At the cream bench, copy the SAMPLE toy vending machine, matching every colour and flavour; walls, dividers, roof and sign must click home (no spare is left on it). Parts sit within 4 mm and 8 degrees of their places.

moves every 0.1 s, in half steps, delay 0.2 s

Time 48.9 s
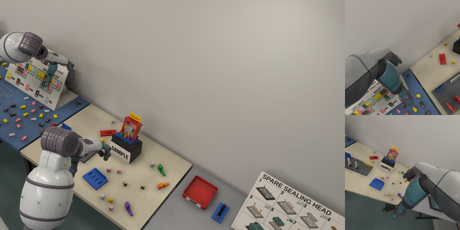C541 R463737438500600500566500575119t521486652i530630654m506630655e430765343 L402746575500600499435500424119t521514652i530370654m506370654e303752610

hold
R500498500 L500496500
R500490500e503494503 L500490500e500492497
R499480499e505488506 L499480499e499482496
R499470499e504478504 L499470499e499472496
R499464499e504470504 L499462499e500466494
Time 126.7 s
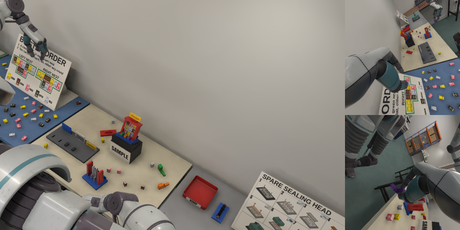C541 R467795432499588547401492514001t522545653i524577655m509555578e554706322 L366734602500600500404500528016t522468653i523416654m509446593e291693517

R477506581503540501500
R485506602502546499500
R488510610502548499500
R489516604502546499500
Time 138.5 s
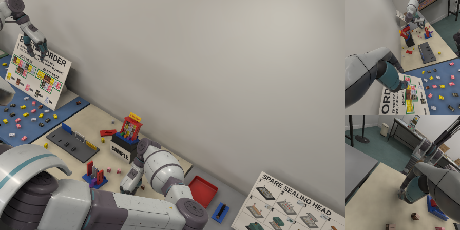C541 R504809454497600495439494421000t522544653i525572655m509556579e552724382 L366734602500600500404500528016t522468653i523416654m509446593e291693517

Rt501504499i500496499
Rt499500500i500499500
Rt500499500i500501500
hold
Rt500499500i500501500
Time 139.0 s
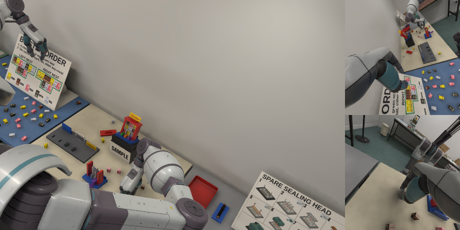C541 R504809454497600495439494421001t522543653i524573655m509556579e552724382 L366734602500600500404500528016t522468653i523416654m509446593e291693517

Ri500501500
Rt500495500i499505500m500500501
Rt500491500i499509500m500501504
Rt500489500i498511500m500498508
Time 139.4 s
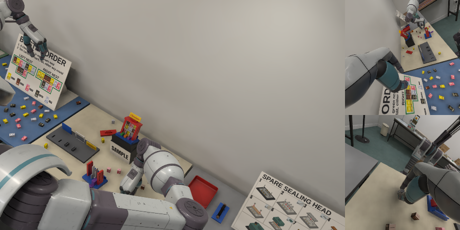C541 R504809454497600495439494421004t522541653i524575655m509556579e552724382 L366734602500600500404500528016t522468653i523416654m509446593e291693517

Rt500490500i499510500m500499505
Ri499506500m500497506
Rm500498505
hold
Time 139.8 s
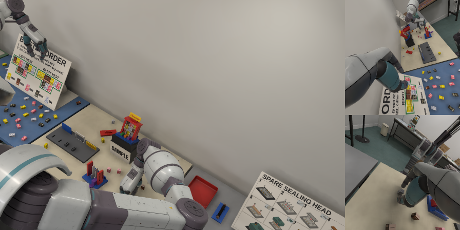C541 R504809454497600495439494421021t521529653i523587655m509554586e552724382 L366734602500600500404500528016t522468653i523416654m509446593e291693517

Rm500500503
Rm500501502
hold
R500494500m500501501
R500484500m500501501
R500470500501504502500m500501501
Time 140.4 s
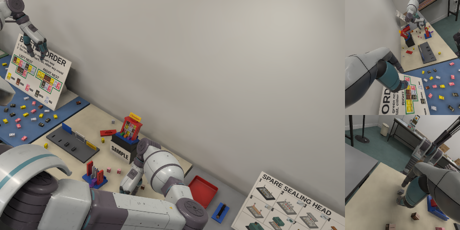C541 R504809454497600495439494421022t521528653i522588655m509553592e552724382 L366734602500600500404500528016t522468653i523416654m509446593e291693517

R499458498502510503500
R501458497504524507500e517478464
R502466496510542510500e517480440
R505480494515556514500e514484411
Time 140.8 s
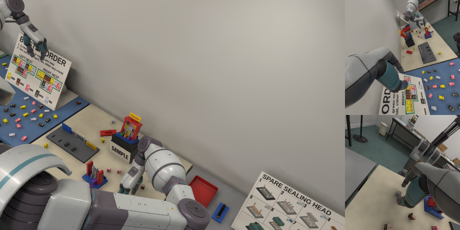C541 R504802454495600497435494424022t521528653i522588655m509554593e555721378 L366734602500600500404500528016t522468653i523416654m509446593e291693517

R504494492518568516500e510486387
R502504489522576514500e506484373
R500506490525578512500e501480366
R499504491529576507500e497470367
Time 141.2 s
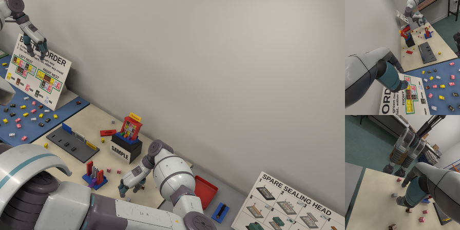C541 R504799454488599510410493458022t521528653i522588655m509554593e557718357 L366734602500600500404500528016t522468653i523416654m509446593e291693517

R498506489529576504500e491462373
R496506491527574501500
R497506492526568499500
R496508493524560496500
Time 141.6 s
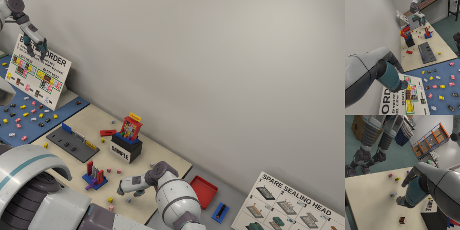C541 R504800453497595532401493511022t521528653i522588655m509554593e556711332 L366734602500600500404500528016t522468653i523416654m509446593e291693517

R495510496519546497500
R493510497515534497500
R493512497511522498500
R496510498506512498500e489516483
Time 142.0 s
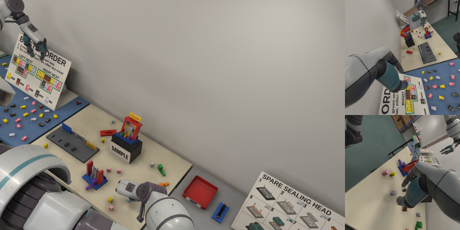C541 R504801453514589542412491547022t521528653i522588655m509554593e554707322 L366734602500600500404500528016t522468653i523416654m509446593e291693517

R497508499
R499506498502502499500
hold
hold
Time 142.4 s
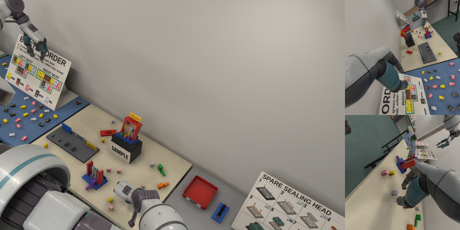C541 R504803453519588544416491554022t521528653i522588655m509554593e553710320 L366734602500600500404500528016t522468653i523416654m509446593e291693517

hold
R498502501500502500500t500503500i500497500
R499506503500504500500t500506500i500494500
R499512503500506500500
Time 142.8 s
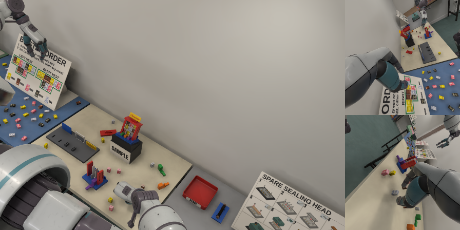C541 R504803453519588544417491554022t521528653i522588655m509554593e553710320 L366734602500600500404500528016t522468653i523416654m509446593e291693517

R499516503500506500500t500505500i501494500
R498522501500504500500t500504500i501494500
R500524500t500504500i501494500
R500520500t500505500i501494500
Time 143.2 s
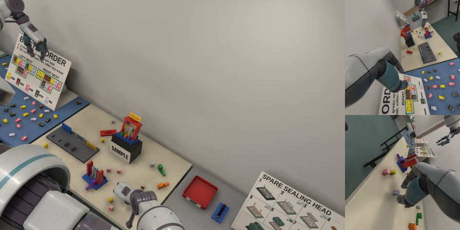C541 R504806453521588544419490558012t522535653i523581655m509554593e552713320 L366734602500600500404500528016t522468653i523416654m509446593e291693517

R500512500t500505500i501494500
Rt499505500i500495500
R500502500t500502500i500499500
Rt500503499i500496499m500500499
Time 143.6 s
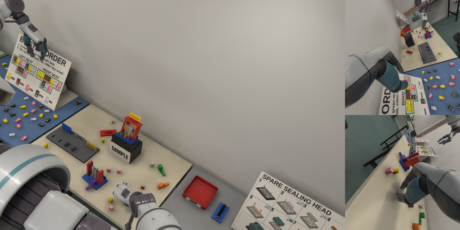C541 R504809453521588544419491558004t522540654i524574655m509554593e551715321 L366734602500600500404500528016t522468653i523416654m509446593e291693517

Rt501507497i501492497m500500496
Rt501507498
R500500500t501508498i501492498m500500496
Rm500500496
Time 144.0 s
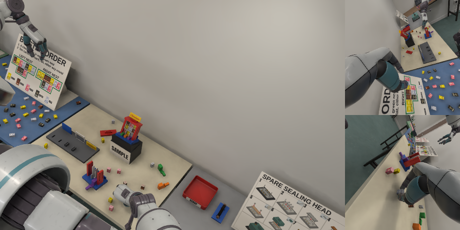C541 R504810453521588543419491558002t521540653i524573655m509554590e551715321 L366734602500600500404500528016t522468653i523416654m509446593e291693517

Rm500500496
Rm500500496
R500494500
R500486500m500500496
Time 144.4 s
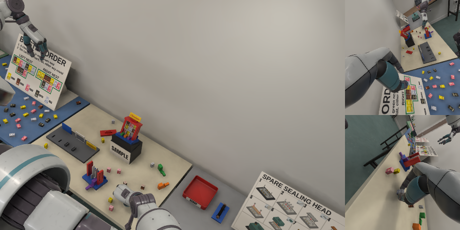C541 R504809453521588544419491558002t521541653i524573655m509554585e551715321 L366734602500600500404500528016t522468653i523416654m509446593e291693517

R500468500
R497452499500502500500m500500496
R485442496
R464442490m500501498
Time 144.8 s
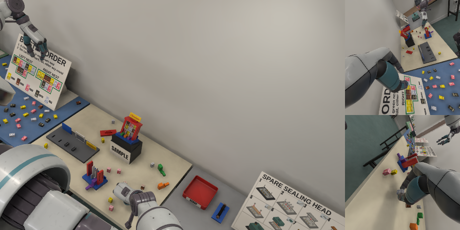C541 R504803453521587544419491558002t521541653i524573655m509554581e552712319 L366734602500600500404500528016t522468653i523416654m509446593e291693517

R436456483500502500500
R412474480500504500500
R392492479500506500500
R387500487500506500500
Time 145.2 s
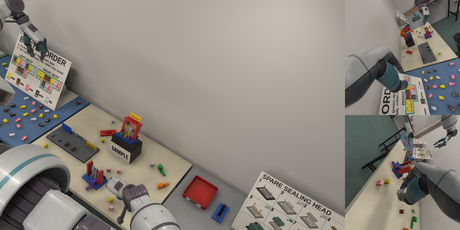C541 R491794450522588543420491560003t521541653i524573655m509555579e550713317 L366735602500600500404500528016t522468653i523416654m509446593e291693517

R394502511501508502500
R406502540500508500500
R420508564500508500500
R436512577500506500500
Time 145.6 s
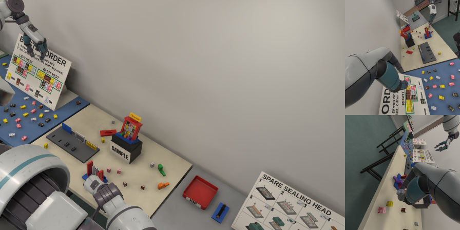C541 R470794452524588542424490564003t521541653i524573655m509555579e543734322 L366734601500600500404500528016t522468653i523416654m509446593e291693517

R454520567500504500500
R468524546
R485524520500502500500
R496518505
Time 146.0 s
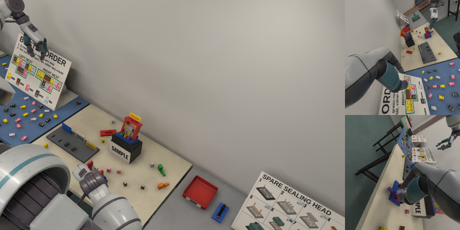C541 R459798465525588541426491567003t521541653i524573655m509555579e534753336 L366735602500600500404500528016t522468653i523416654m509446593e291693517

R500514500
hold
hold
hold
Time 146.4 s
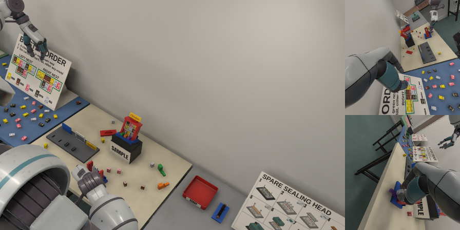C541 R458801466526588541426490567003t521541653i524573655m509555579e532755336 L366734602500600500404500528016t522468653i523416654m509446593e291693517

hold
hold
hold
R503502501503500501500
R504502502
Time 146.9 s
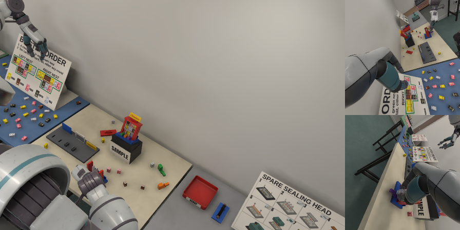C541 R458801466526588541426490567003t521541653i524573655m509555579e532755336 L366734602500600500404500528016t522468653i523416654m509446593e291693517

R505504504504502502500
R506506505
R505512504
R503514505501500502500
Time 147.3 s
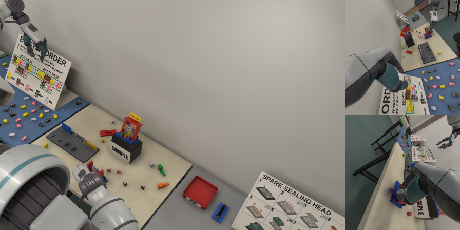C541 R459802467525587542427488567003t521541653i524573655m509555579e532755335 L366734602500600500404500528016t522468653i523416654m509446593e291693517

R501516502
R501514502
R502508503
R504504507
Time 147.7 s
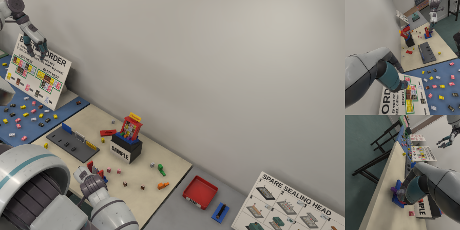C541 R460805467524587543427487567003t521541653i524573655m509555579e531755334 L366734602500600500404500528016t522468653i523416654m509446593e291693517

R507500507
R508500509
R507500510
R506500508500498500500
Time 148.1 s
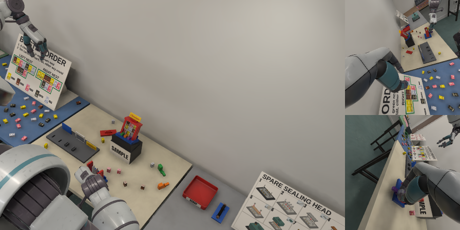C541 R461805469524587543427487567003t521541653i524573655m509555579e532755335 L366734602500600500404500528016t522468653i523416654m509446593e291693517

hold
hold
hold
hold
